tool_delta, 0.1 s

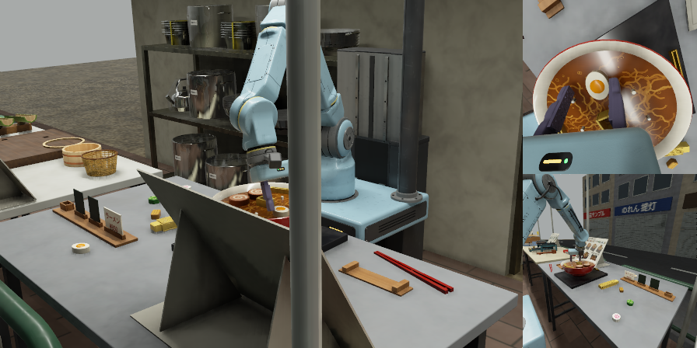R 10 425 1170, 18 93 -33, -88 0 -48, 53. Base. Camera 540, -1 29 96, 100 3 0

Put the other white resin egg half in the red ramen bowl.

R503505482499500502500
